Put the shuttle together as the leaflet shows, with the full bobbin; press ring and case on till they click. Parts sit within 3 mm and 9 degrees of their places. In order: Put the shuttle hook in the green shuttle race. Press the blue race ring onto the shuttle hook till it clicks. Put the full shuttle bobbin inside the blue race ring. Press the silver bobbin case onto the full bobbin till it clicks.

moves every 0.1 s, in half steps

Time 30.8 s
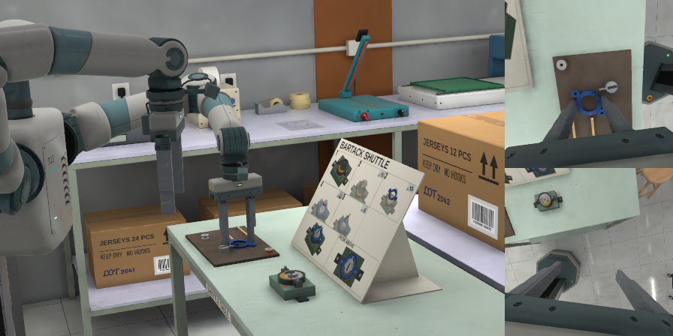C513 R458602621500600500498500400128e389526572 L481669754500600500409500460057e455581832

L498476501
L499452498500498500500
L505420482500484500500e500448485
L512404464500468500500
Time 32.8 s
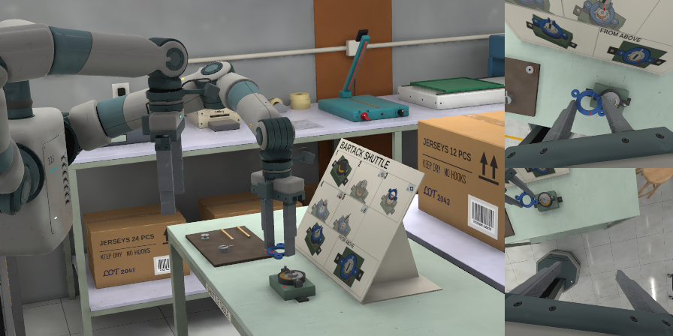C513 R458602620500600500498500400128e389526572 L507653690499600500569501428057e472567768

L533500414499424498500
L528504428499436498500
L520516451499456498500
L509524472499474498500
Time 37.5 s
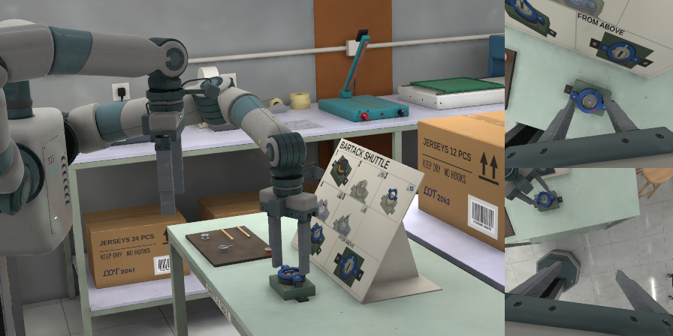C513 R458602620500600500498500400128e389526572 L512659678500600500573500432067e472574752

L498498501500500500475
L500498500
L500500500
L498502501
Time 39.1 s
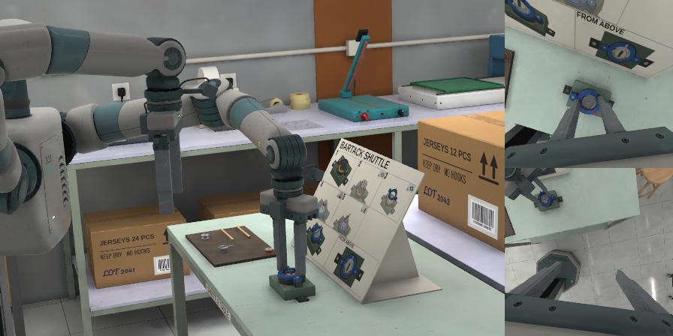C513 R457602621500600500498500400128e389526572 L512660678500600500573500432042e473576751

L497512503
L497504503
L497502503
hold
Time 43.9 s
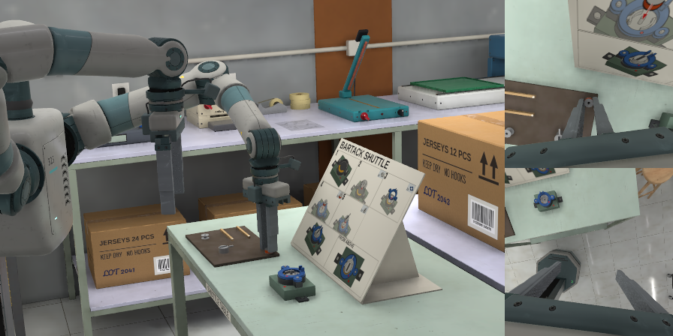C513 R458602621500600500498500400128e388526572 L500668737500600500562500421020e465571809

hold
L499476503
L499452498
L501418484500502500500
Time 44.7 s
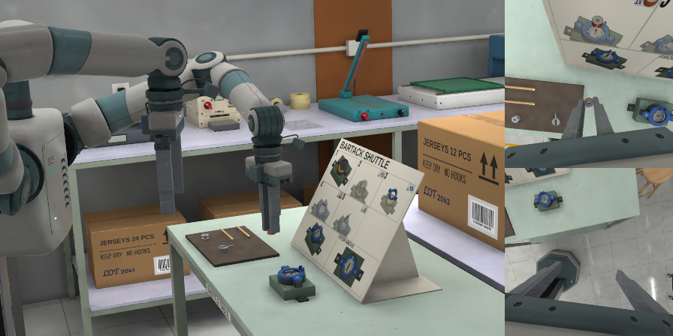C513 R458602621500600500498500400128e388526572 L503652725500600500556501417020e466564802

L528488351500526500500e535508356
L529496346500526500500
L527496347499526498500
L527498351497524499500
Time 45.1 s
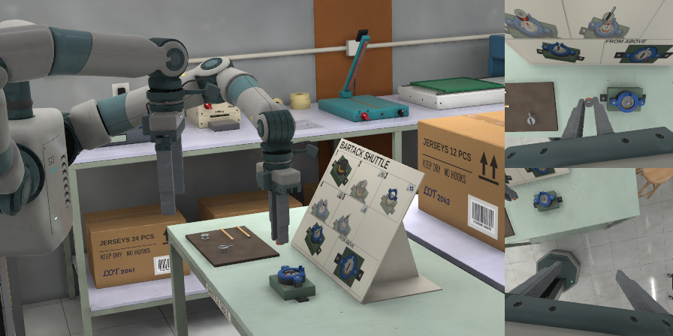C513 R458602620500600500498500400128e389526572 L508651702499600501544501410020e471566779

L526498356497524499500
L525502372497522499500
L520504390499518498500
L512516426498512496500
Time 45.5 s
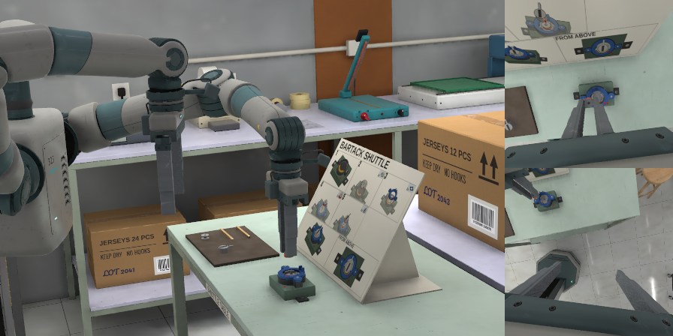C513 R458602620500600500498500400128e389526572 L512652682499600501534501406020e472571758

L505524458498508496500
L501524484
hold
hold
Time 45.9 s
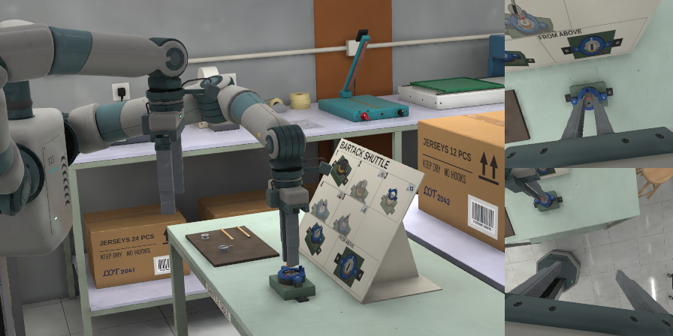C513 R458602621500600500498500400128e389526572 L512655678500600500532500405020e472574753

hold
hold
hold
L497502503
L497504503
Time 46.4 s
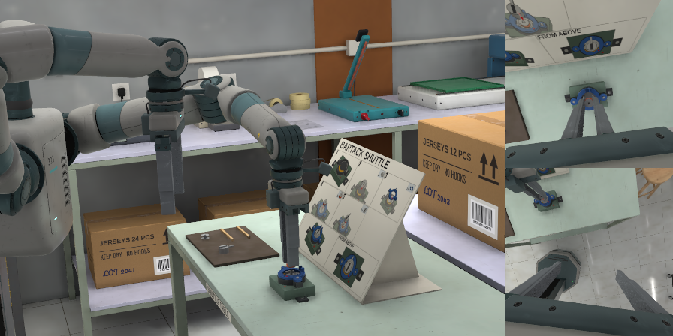C513 R458602620500600500498500400128e389526572 L512655678500600500532500405020e472574753

L497508503
L499510503
L498512501
L498512501
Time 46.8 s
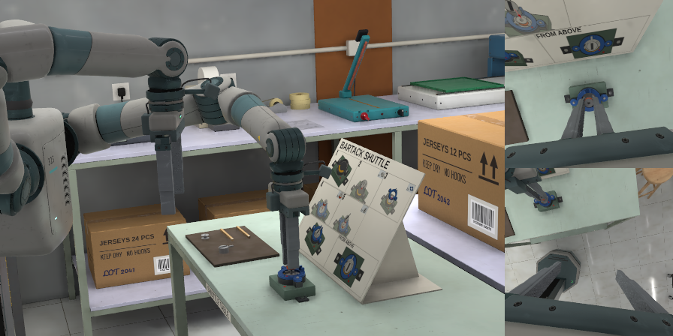C513 R458602620500600500498500400128e389526572 L512657678500600500532500405020e472575753

L498512501
L499512503
L497512503
L497510503
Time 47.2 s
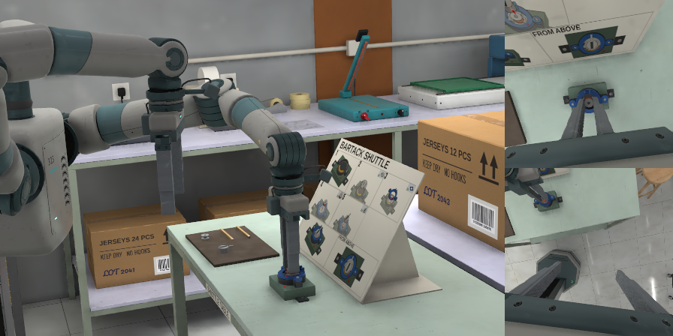C513 R458602620500600500498500400128e389526572 L512659678500600500532500405020e473576752

hold
hold
hold
hold
L498498501500500500515
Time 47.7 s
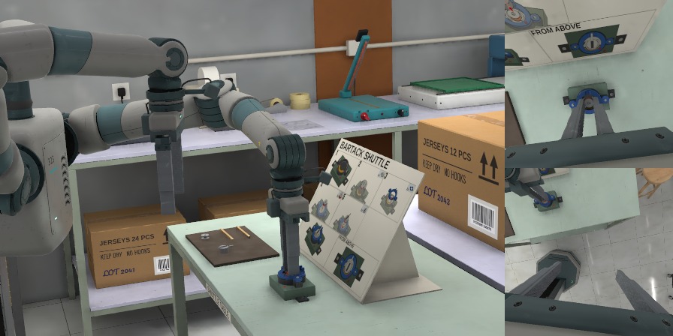C513 R458602620500600500498500400128e389526572 L512660678500600500532500405020e473577753

hold
hold
hold
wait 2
L497478503
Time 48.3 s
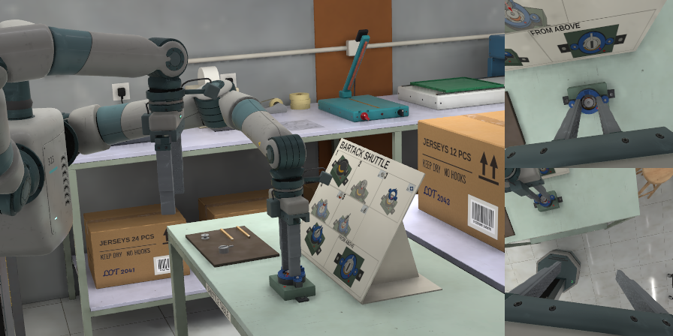C513 R458602620500600500498500400128e389526572 L512660678500600500532500405035e473577752

L493458510
L479450536500496500500
L459458569500492500500
L441476602500488500500
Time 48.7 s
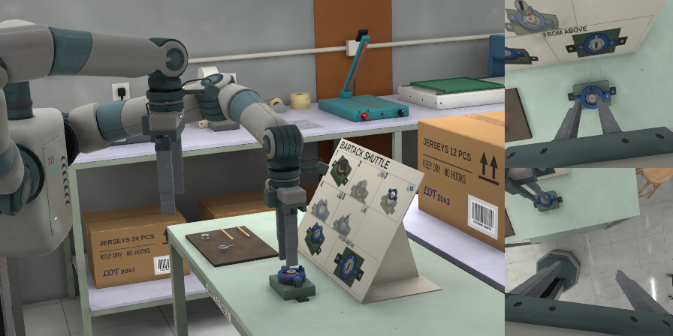C513 R458602620500600500498500400128e389526572 L510655682500600500533500406035e472572757

L430490620500486500500
L423502630501486502500
L420506633499486503500e483468635
L418508634499484503500e477472633
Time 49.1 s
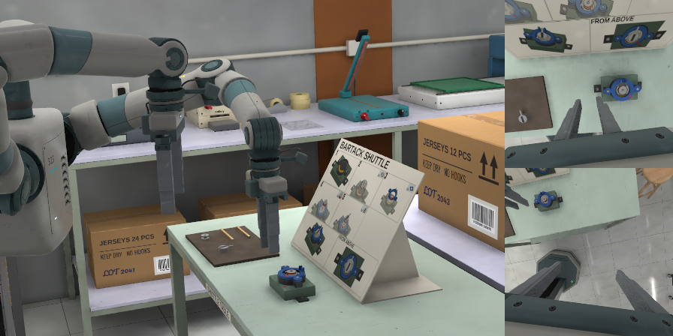C513 R458602621500600500498500400128e389526572 L500654700501600500540500408035e471566778

L418508634501484502500
L419508631501484502500
L423508625501486502500
L433510612501488502500
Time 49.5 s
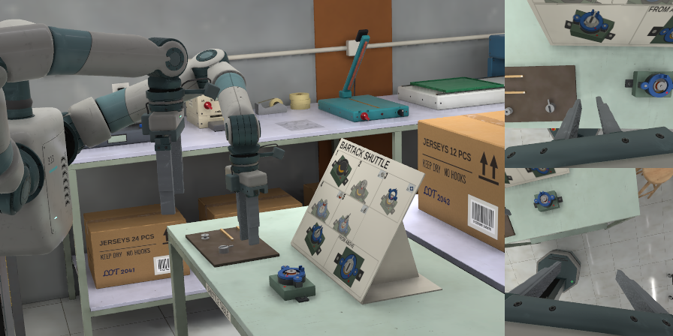C513 R458602621500600500498500400128e389526572 L488655720501600500547500412035e466562799

L443514592501490502500
L461522564
L477528537
L488524517
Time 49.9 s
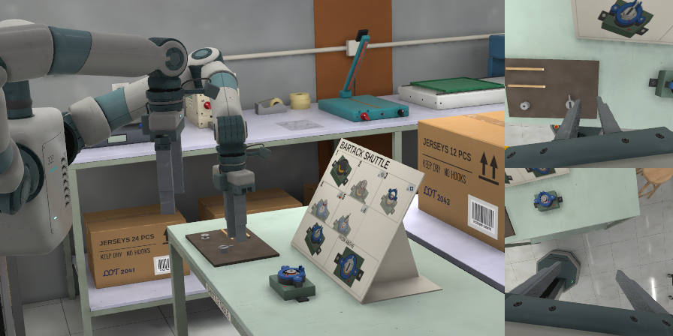C513 R458602621500600500498500400128e389526572 L481658732500600500551500414035e462562810

hold
hold
hold
hold
L486502513500502500503
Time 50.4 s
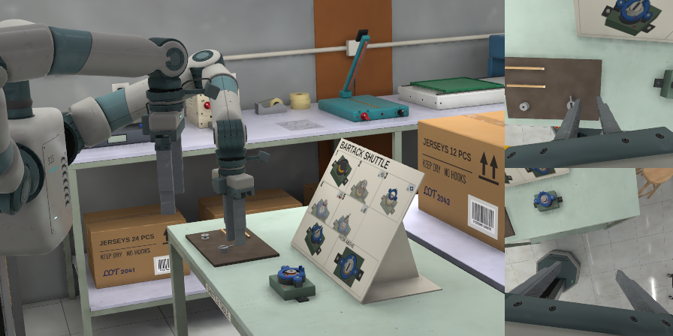C513 R458602621500600500498500400128e389526572 L480660732500600500551500414035e463564810

L477504526500504500500
L463506539500508500500
L457504546500508500500
L460504542500508500500e479498540
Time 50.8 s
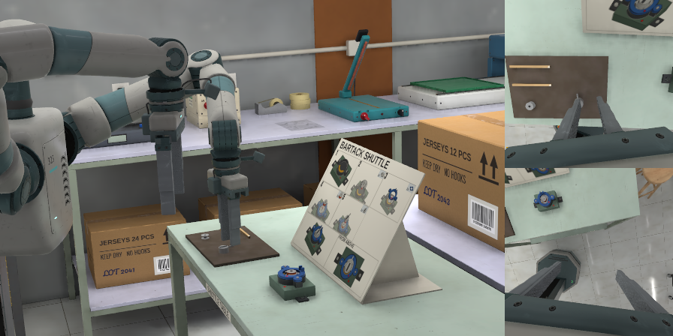C513 R458602621500600500498500400128e389526572 L476661737500600500548500413038e461564815

L467504535500506500500
L477502522
hold
L494500505500502500500
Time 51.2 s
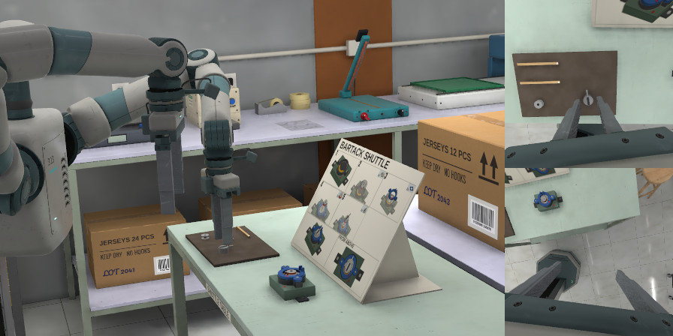C513 R458602621500600500498500400128e389526572 L472662741500600500546500411038e458563819

L497498503
hold
hold
L498512501
L498524501
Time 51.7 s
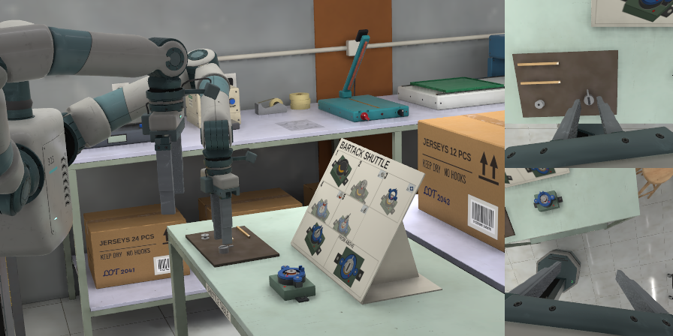C513 R458602621500600500498500400128e389526572 L472662741500600500546500411038e458564819

L498532501
L499530503
hold
L498510501
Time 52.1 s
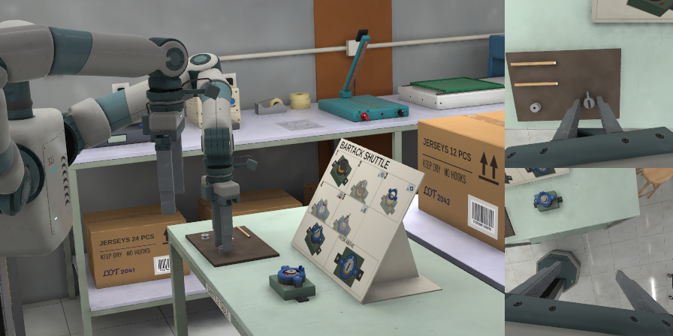C513 R458602621500600500498500400128e389526572 L472667741500600500546500411038e459567819

hold
hold
hold
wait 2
L499498503500502500479
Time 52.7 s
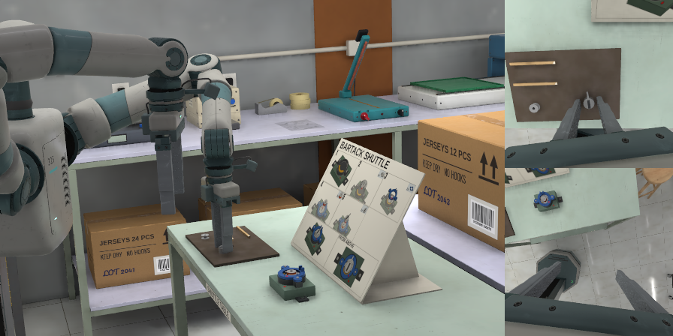C513 R458602621500600500498500400128e389526572 L472667741500600500546500411038e460567818

hold
hold
hold
hold
L498498501500500500504
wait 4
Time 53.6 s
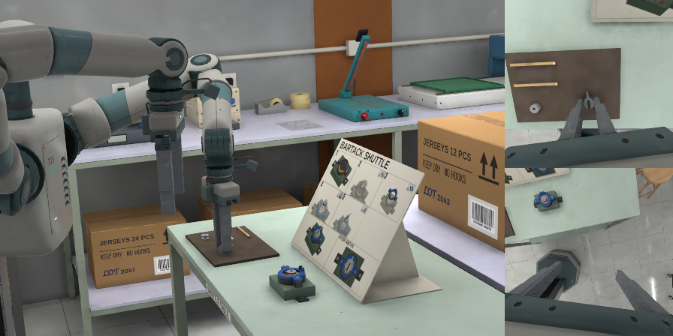C513 R458602621500600500498500400128e389526572 L472667741500600501545501411024e460567818

L498476501499500498500
L499450498500500496500
L510418484501500493500e489446485
L523402463503502492500e495436465
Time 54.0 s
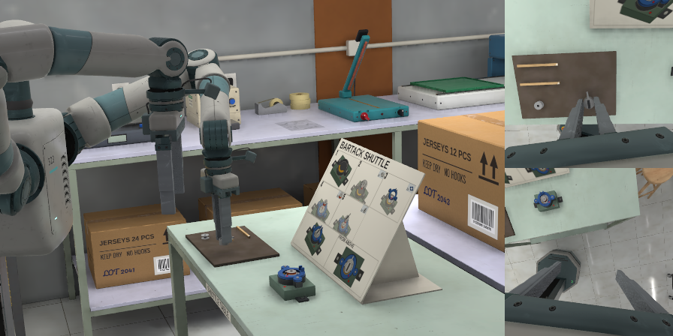C513 R458602621500600500498500400128e389526572 L473660740502600501545500411024e458564819

L545418429504504494500e515446427
L563446398504506494500
L576474377502508495500
L582490368501508493500
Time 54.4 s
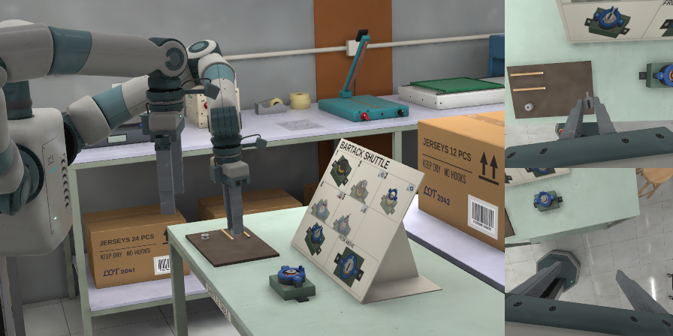C513 R458602620500600500498500400128e389526572 L483651725505600503542501409024e462557805

L583496365500508491500
L583496365502508490500
L583498363502508490500
L583498363502508490500
